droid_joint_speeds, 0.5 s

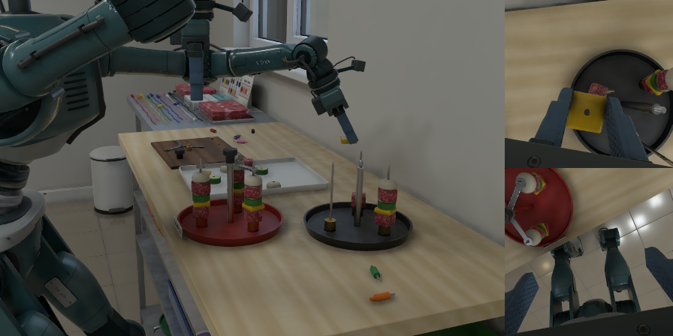R joints 117 29 -84 110 -62 98 -95, 346 -69 333, 0 0 -100, 0 -100 0, 110. L joints 81 20 -71 62 -120 77 32, 684 136 189, 47 -6 -88, -13 -99 0, 34. Torso joints 385. Base. Camera 369 -1086 499, 7 95 -30, 100 -7 0

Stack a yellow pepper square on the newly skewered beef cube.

[0.00, 0.00, 0.00, 0.00, 0.00, 0.00, 0.00, 0.00, 0.05, -0.21, -0.02, -0.32, 0.00, -0.05, -0.09, 0.72, 0.000, 0.000, 0.000, 0.000]
